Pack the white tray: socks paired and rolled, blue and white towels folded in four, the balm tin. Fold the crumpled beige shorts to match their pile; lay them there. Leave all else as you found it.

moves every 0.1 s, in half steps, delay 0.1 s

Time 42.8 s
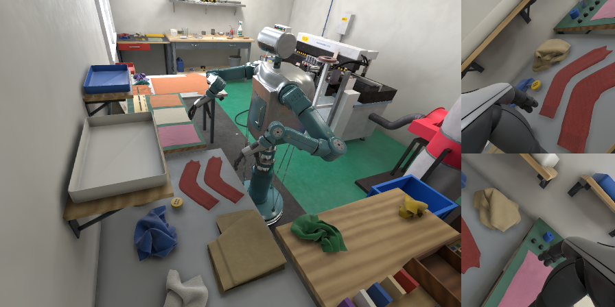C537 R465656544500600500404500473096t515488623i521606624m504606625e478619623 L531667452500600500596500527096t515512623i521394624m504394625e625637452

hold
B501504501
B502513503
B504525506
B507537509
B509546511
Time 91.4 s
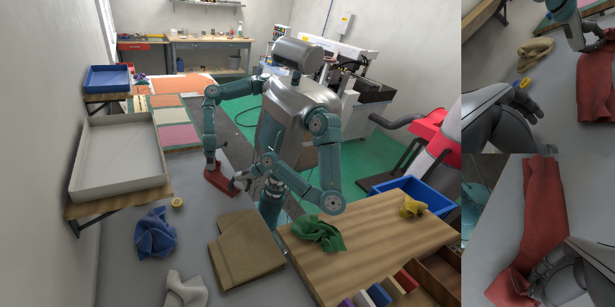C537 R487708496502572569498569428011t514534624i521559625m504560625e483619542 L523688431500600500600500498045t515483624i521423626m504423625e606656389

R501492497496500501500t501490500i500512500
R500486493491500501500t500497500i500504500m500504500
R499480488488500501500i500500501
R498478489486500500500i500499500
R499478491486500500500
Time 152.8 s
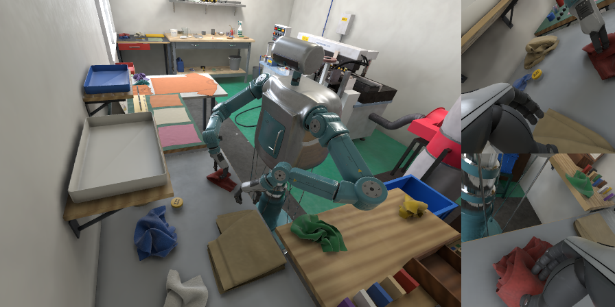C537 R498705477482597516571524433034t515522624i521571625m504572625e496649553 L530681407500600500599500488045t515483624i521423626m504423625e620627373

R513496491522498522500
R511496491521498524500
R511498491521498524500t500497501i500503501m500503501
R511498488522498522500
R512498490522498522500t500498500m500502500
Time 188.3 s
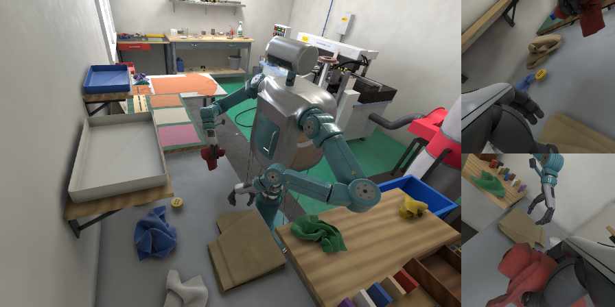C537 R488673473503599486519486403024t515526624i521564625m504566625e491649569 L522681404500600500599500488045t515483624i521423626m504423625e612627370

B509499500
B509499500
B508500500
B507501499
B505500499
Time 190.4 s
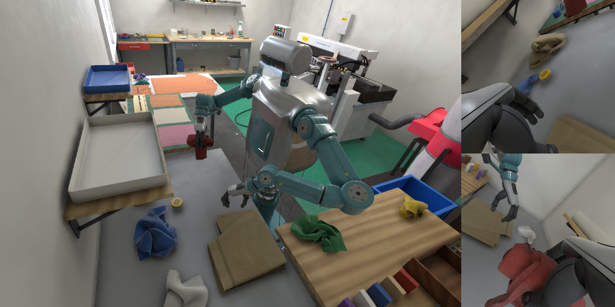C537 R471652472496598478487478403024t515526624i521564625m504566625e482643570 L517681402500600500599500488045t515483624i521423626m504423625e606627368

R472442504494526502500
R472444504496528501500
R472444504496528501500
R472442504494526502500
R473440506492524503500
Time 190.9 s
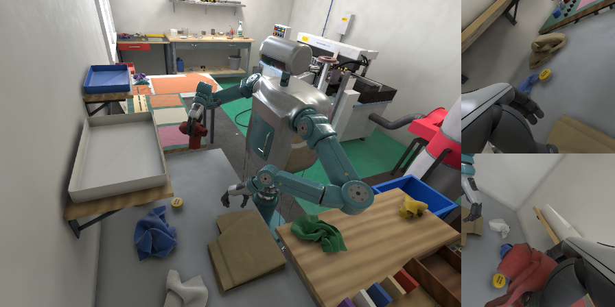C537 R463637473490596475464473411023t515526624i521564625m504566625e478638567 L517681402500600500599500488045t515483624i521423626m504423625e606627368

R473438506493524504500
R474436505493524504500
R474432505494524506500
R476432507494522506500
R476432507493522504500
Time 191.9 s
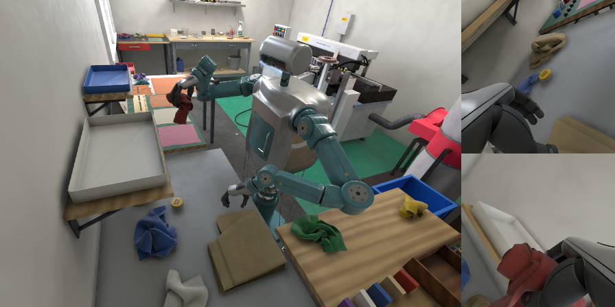C537 R448603476470591473433459438023t515526624i521564625m504566625e469620556 L517681402500600500599500488045t515483624i521423626m504423625e606627368

R464472493494522506500
R457480490495520503500
R449484488497516502500
R440488485499514503500
R433488482499514503500
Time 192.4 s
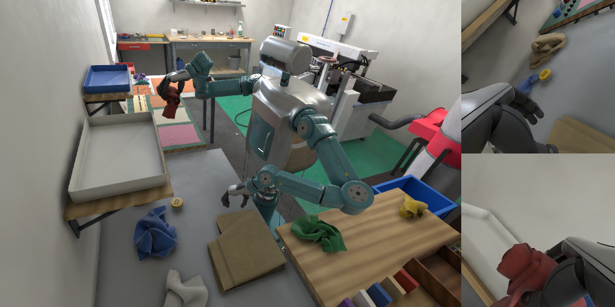C537 R435598473463590476425456451023t515526624i521564625m504566625e468615550 L517681402500600500599500488045t515483624i521423626m504423625e606627368

R429490480498514504500
R426492479498514504500
R426494479498514504500
R429498480499514503500
R434504479500510500500
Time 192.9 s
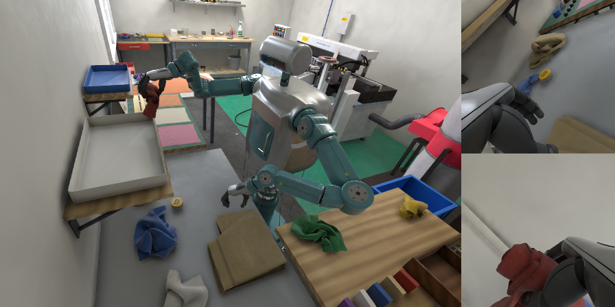C537 R416596468459589480420454461023t515526624i521564625m504566625e467611542 L517681402500600500599500488045t515483624i521423626m504423625e606627368

R436508480500506500500
R440518478501504497500
R441528476501504497500
R443534475501504497500
R447536478501504497500
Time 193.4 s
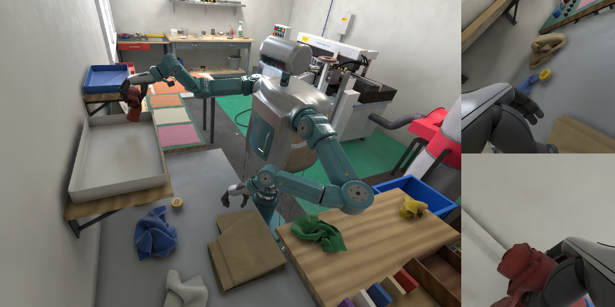C537 R400601462460590483417457465023t515526624i521564625m504566625e468608533 L517681402500600500599500488045t515483624i521423626m504423625e606627368

R467524486
hold
hold
hold
hold
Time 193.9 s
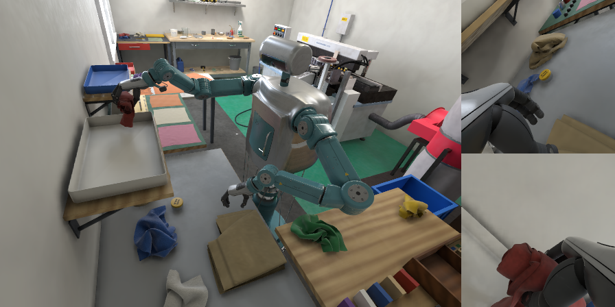C537 R396604460461590484416457466023t515526624i521564625m504566625e469607530 L517681402500600500599500488045t515483624i521423626m504423625e606627368

hold
hold
hold
hold
hold
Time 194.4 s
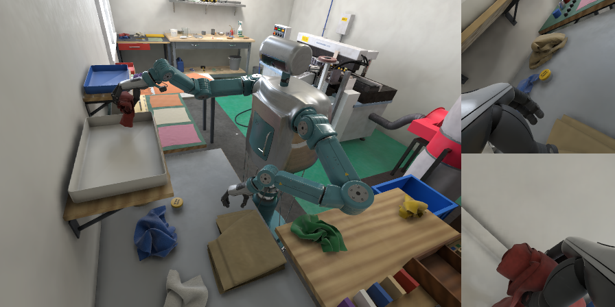C537 R396604460461590484416457466023t515526624i521564625m504566625e469607530 L517681402500600500599500488045t515483624i521423626m504423625e606627368

hold
hold
R497500499
R487500494
R478500488499500503500
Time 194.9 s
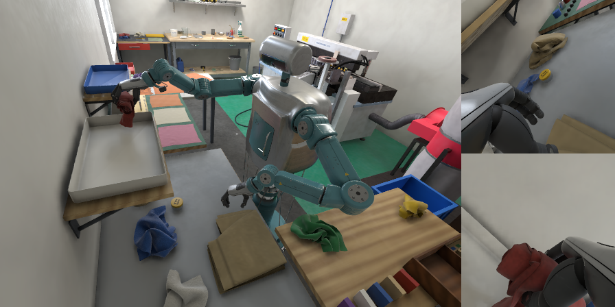C537 R394605460461590484416457466023t515526624i521564625m504566625e469607529 L517681402500600500599500488045t515483624i521423626m504423625e606627368

R477500487499500506500
R481502489499500506500
R486502493499500506500
R489504495498500504500
R496510498
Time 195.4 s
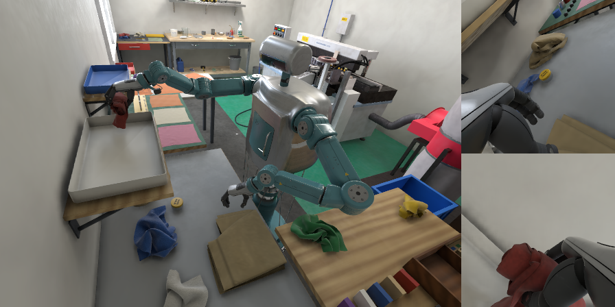C537 R389605457457589482418454466023t515526624i521564625m504566625e470605526 L517681402500600500599500488045t515483624i521423626m504423625e606627368

R500516500501502497500
R501524502502500496500
R503528501502500496500
R507526503503500493500
R512522504503500491500e498502508
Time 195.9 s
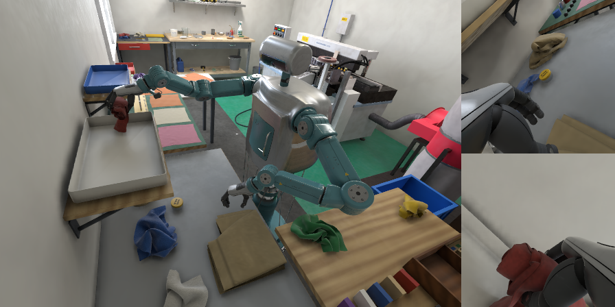C537 R390611457460590484416457466023t515526624i521564625m504566625e470608527 L517681402500600500599500488045t515483624i521423626m504423625e606627368

R519520507503500491500
R524520511503500491500
R524520511503500491500
R523520509503500491500
R523518509503500491500
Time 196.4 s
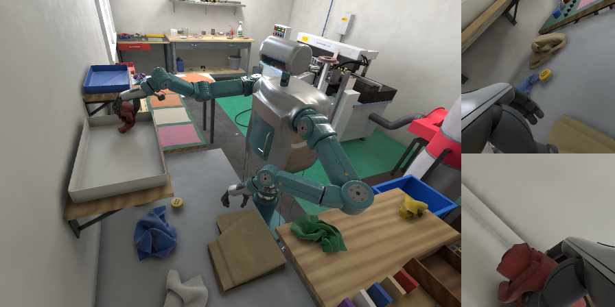C537 R396616459467593486413464465023t515526624i521564625m504566625e469610530 L517681402500600500599500488045t515483624i521423626m504423625e606627368

R520520508505500489500
R517518508505500489500
R516518506505500489500
R513518506503500491500
R512520504505500489500
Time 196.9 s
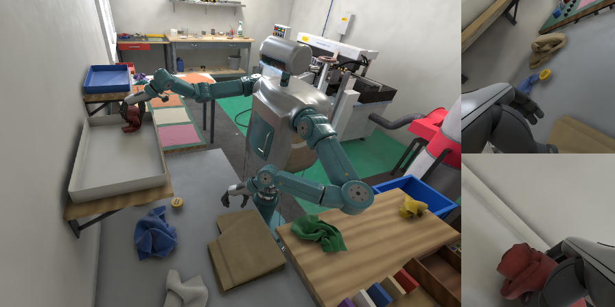C537 R401622462476597491410474464023t515526624i521564625m504566625e469613531 L517681402500600500599500488045t515483624i521423626m504423625e606627368

R509520503504500488500
R507518503504500488500
R506518501504500488500
R504518502503500491500
R503512501503500493500
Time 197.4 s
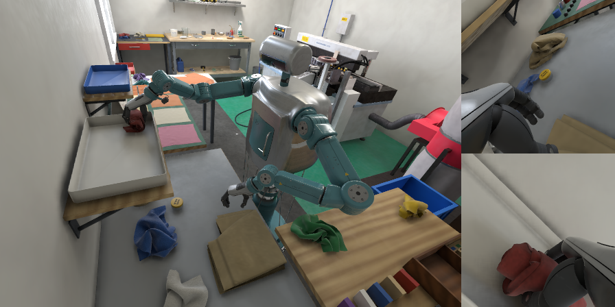C537 R403627463486599494408485463023t515526624i521564625m504566625e470613530 L517681402500600500599500488045t515483624i521423626m504423625e606627368

hold
hold
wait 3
R497500499
hold
hold
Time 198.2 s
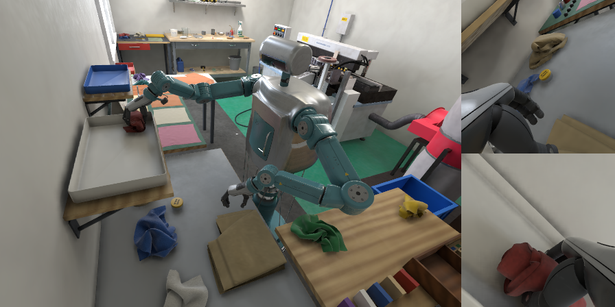C537 R403628463488599495408487463023t515526624i521564625m504566625e470613529 L517681402500600500599500488045t515483624i521423626m504423625e606627368

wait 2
R499500498
Rt500496501i500505501m500504501
R497500499t500484501i500518502m500517502
R494500499t500473501i500529501m500528501
Rt500475499i500526499m500522500
Rm500515498
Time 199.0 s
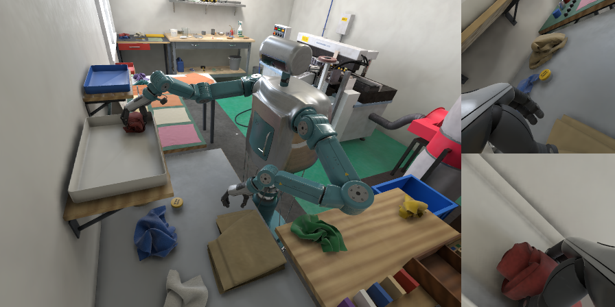C537 R402628462488599495408487463065t515507626i521587627m504587627e470612528 L517681402500600500599500488045t515483624i521423626m504423625e606627368

R497500499502500499500m500507499
hold
R496498498
hold
R497500499
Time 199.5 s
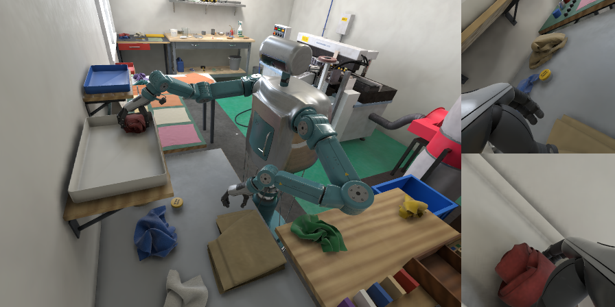C537 R402627462488599496408487463086t515496624i521597626m504597625e470611527 L517681402500600500599500488045t515483624i521423626m504423625e606627368

R497500499499500498500
R497500499
hold
R499500498502500499500
R496500498
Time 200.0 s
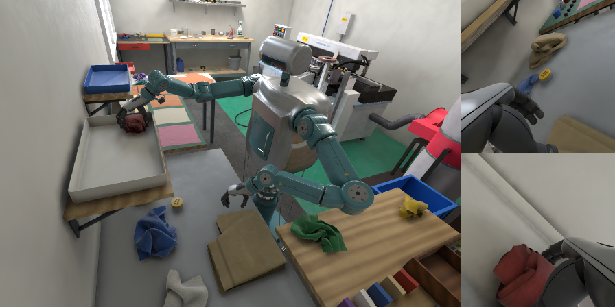C537 R401627462489599495408488463086t515496624i521597626m504597625e470610526 L517681402500600500599500488045t515483624i521423626m504423625e606627368

hold
R499498498
R498498501
R497498499
hold
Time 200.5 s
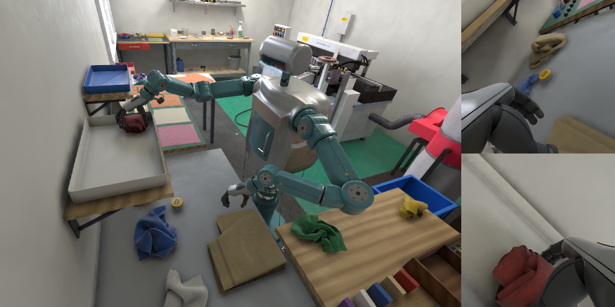C537 R401627462489599496408489463086t515496624i521597626m504597625e470609526 L517681402500600500599500488045t515483624i521423626m504423625e606627368

R499498498
R498492501
R500482500
R500472500
R500466500499500503500
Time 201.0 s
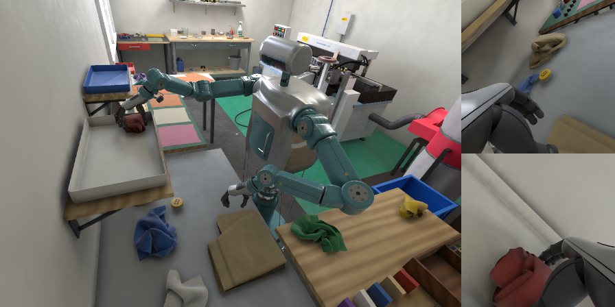C537 R400624461490599496408489463086t515496624i521597626m504597625e471606525 L517681402500600500599500488045t515483624i521423626m504423625e606627368

R500462500497500507500
R502458499497500509500
R503454501497500509500
R504450502495500511500
R504452502495500511500
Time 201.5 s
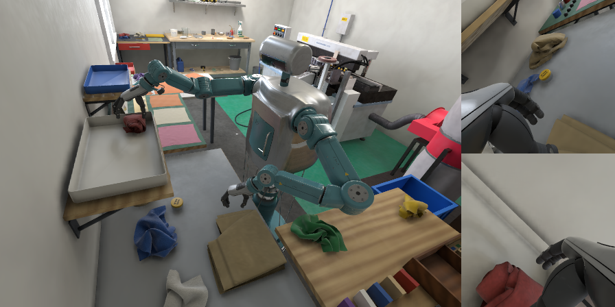C537 R401613461483598493409482463086t515496624i521597626m504597625e470603526 L517681402500600500599500488045t515483624i521423626m504423625e606627368

R505454504497500509500
R512456504495500511500
R519456507494500513500e493498526
R528460513496500512500
R533464514495500511500
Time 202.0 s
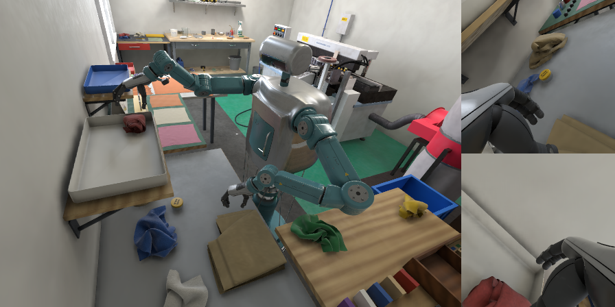C537 R403602462473596489411471464086t515496624i521597626m504597625e469602529 L517681402500600500599500488045t515483624i521423626m504423625e606627368

R523480509497500507500
hold
R500500500
hold
R507500503t500503500i500498500m500498500 Lt500498500i500503500m500502500
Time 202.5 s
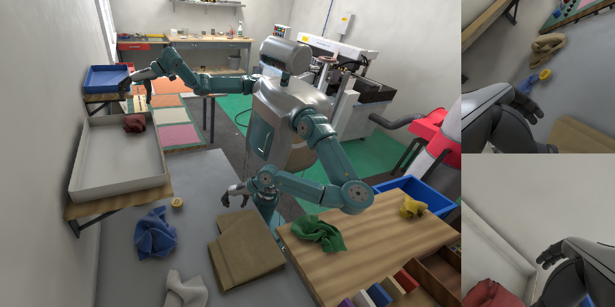C537 R407597464468594487413466465086t515496624i521597626m504597625e468603533 L517681402500600500599500488045t515483624i521423626m504423625e606627368

R537500516500496500500t500509500i500492500m500492500 L499496498t500495499i500504499m500501500
R569502531501492497500t500512500i500489500m500488500 L496490498t500498500i500502500m500502500
R583504539501490497500t500512500i500489500m500488500 L496486498500498500500t500495499i500504499
R584506536501490497500t500512500i500489500m500488500 L496484498t500501500i500499500
R579508532502492496500t500511500i500489500m500488500 L497484495500498500500i500499500
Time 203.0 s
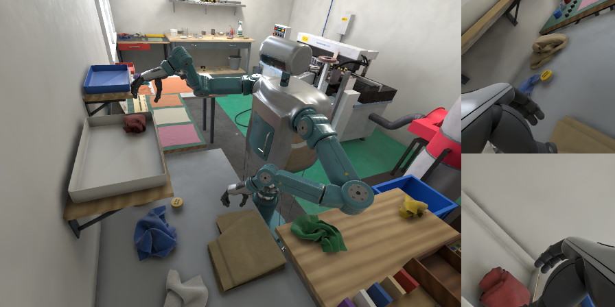C537 R421597470469594485415466460060t515510624i521584626m504584626e467609542 L516678402500600500599500489037t515479624i521427625m504425625e606626367

R574510528502492496500t500503500i500498500m500499500 L495482496500498500500
R567512525502490496500t501513498i500491499m500496499 L495480496500498500500
R560514522502490496500t500501500i500497500m500497500e500508526 L494478494500498500500
R557518517504488492500t500504499i500495499m500496499e499496534 L494478494500496500500
R554526512506486491500t501514497i499489498m500493498e500488543 L492476496
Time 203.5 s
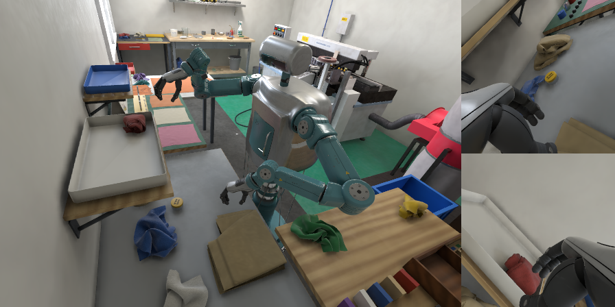C537 R440601477473595484418469452038t515521624i521574625m504575625e467613550 L515673400500600500600500491040t515481624i521426625m504426625e605625367

R552540509506486491500t500499500i500501500m500499500e503494544 L492476496500498500500
R549550508506486491500t500495501m500501501e505504540 L494476494500498500500
R544560505506486491500m500503501e505512537 L494476494
R539564501506486491500e507522529 L491474494500496500500
R532566498505486489500e509532521 L494476494
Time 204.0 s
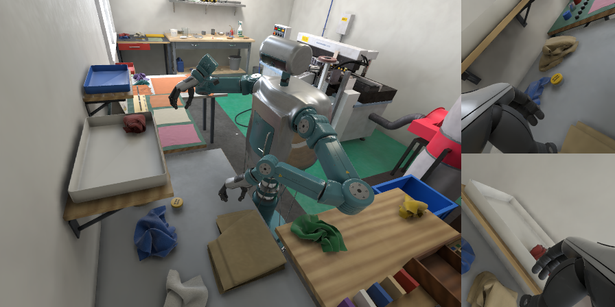C537 R453613479481597487423477440038t515520624i521574625m504574625e468614560 L513667399500600500600500493040t515481624i521426625m504426625e603624366

R527562497506486491500 L494478494500498500500
R520562494506484494500 L494478494500498500500
R516560492506486494500 L494478494500496500500
R512562490506486494500 L494480494
R513562487504486495500 L494480494500498500500
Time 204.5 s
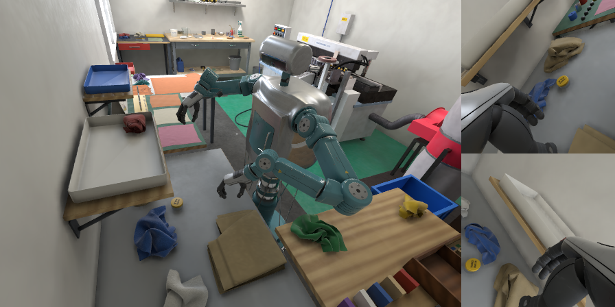C537 R459630478489599490430485430039t515520624i521574625m504574625e471623563 L511660398500600500600500496040t515481624i521426625m504426625e601624365

R512564485504486495500 L495482496500498500500
R511564483504486495500 L496484498
R508566483504486495500 L496486498500498500500
R508562483505486497500 L496490498
R504540488503492498500 L497494499
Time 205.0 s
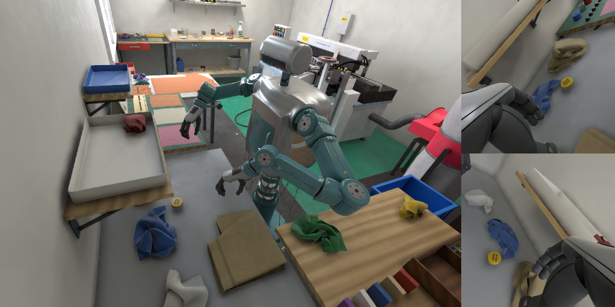C537 R462647474495600493439492421039t515520624i521574625m504574625e474632563 L510656397500600500600500497040t515481624i521426625m504426625e599624365

L499498498
hold
hold
hold
hold
R500504500 L500504500
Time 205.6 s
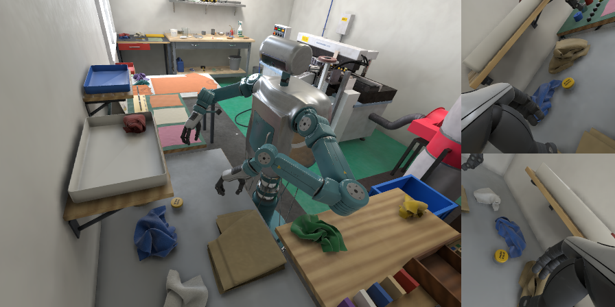C537 R463651473496600494441493419039t515520624i521574625m504574625e474632563 L510656396500600500600500497040t515481624i521426625m504426625e598624365

R500516500e499524496 L500516500e498514497
R500534500e499550491 L500534500e497528495
R499548498501500497500e498566489 L498548501501500497500e497536495
R497556499e502568492 L497554499e499536496
R500550500e498562494 L500550500500500500500e501532494
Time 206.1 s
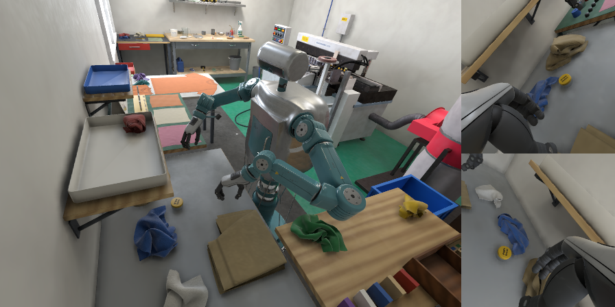C537 R462661473497600494441494419039t515520624i521574625m504574625e475645562 L509665396501600500600499498040t515481624i521426625m504426625e598631364

R500546500e496558493 L502548499e504530495
R500544500e494556492 L500544500e501530494
R500542500e494556492 L500540500e498528494
R500540500e494556492 L500540500e500524493
R500538500e493554490 L500538500e500520493
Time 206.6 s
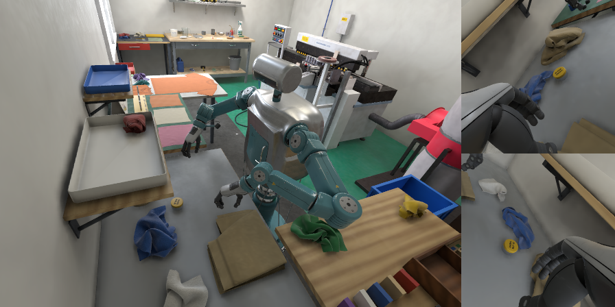C537 R462672473497600494441493419039t515520624i521574625m504574625e473660560 L510677396501600500600499498040t515481624i521426625m504426625e598638363

R502526499e490550485 L500526500e500514493
R503510501501500502500e494530487 Le500504493
Re498510494
L503500501
R500502500
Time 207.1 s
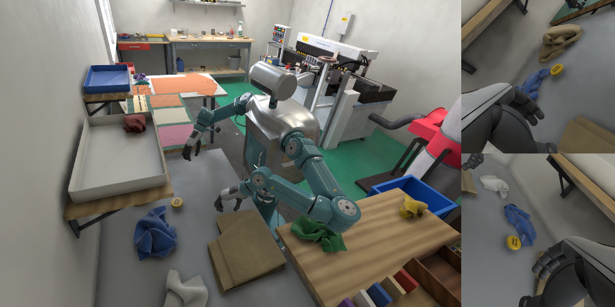C537 R463675473496600495441493419039t515520624i521574625m504574625e472667557 L510680396500600500600500497040t515481624i521426625m504426625e598640362

hold
R498502497t500502500i500498500m500498500
R489508476500498500500t500505500i500496500m500495500
R475514452i500496500
R468520437500498500500t500506499i500497499m500499499
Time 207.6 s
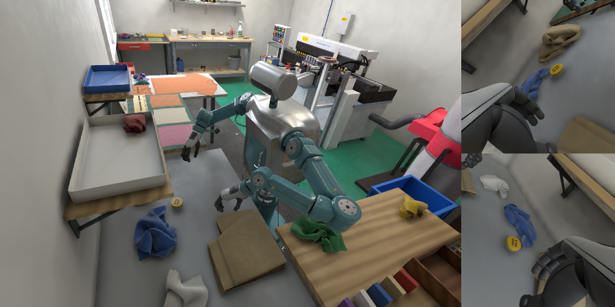C537 R460677468496600495442494419032t515523624i521571625m504570625e472667553 L510681396501600500600499498040t515481624i521426625m504426625e598640362

R467522436500498500500t500500501i500499500m500499500
R466522438t500504499i500497500m500498500
R467522440500498500500t501512497i500492499m500495499
R467524440t500501500i500501500m500501500
R467526440t499495501i500503501m500502501
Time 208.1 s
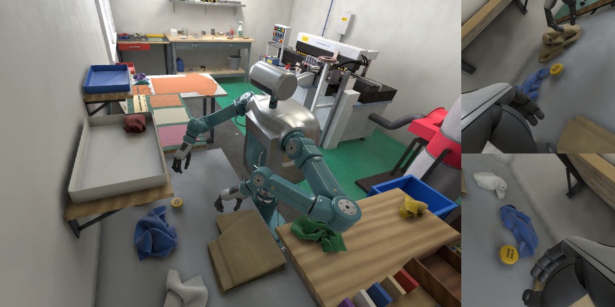C537 R451683451497600496443495418019t516532623i521565624m504567624e471667540 L510681396501600500600499498040t515481624i521426625m504426625e598640362

R467526440498498501500t499492502m500502501
R469528442
R467530440500498500500
R464532435500498500500
R462534432
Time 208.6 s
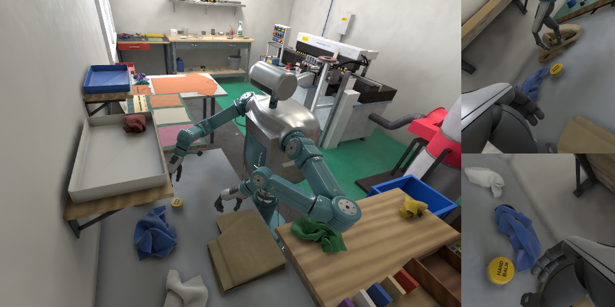C537 R443691435498600496445496417030t515524625i521569626m504569625e473664525 L510681396501600500600499498040t515481624i521426625m504426625e598640362

R461536430500498500500
R463538433
R467538440498496501500e512460435
R476536456e507460450
R478530471499498503500e510468460
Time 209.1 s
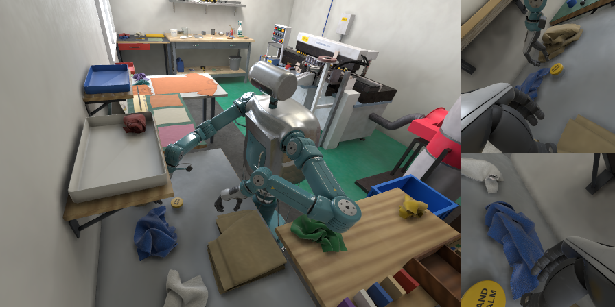C537 R434701419499600497447497415030t515524625i521569626m504569625e477655507 L510681396501600500600499498040t515481624i521426625m504426625e598640362

R487530484e510484475
R497528495e505500489
R500526500e503502498
R500526500e504502495
R500524500e504504495
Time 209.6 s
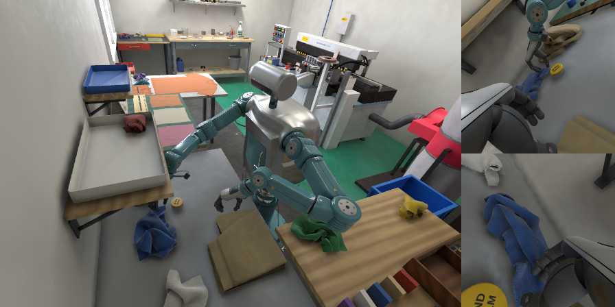C537 R433708417498600497447496415030t515524625i521569626m504569625e479653504 L510681396500600500600500498040t515481624i521426625m504426625e598640362

R500524500e504502495
R500520500e504500492
R500516500e504500492
R500512500e504500495
Re501502497
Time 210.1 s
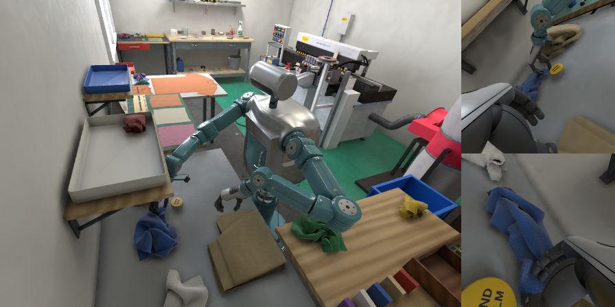C537 R433712417498600496447496415030t514524624i521569626m504569625e480653502 L510681397500600500600500498040t515481624i521426625m504426625e598640362

hold
Rt501501500
Rt501504500i500497500m500498500
Rt501506500i500494500m500495500
R498506501i500494500
Rt501506500i500494500m500495500
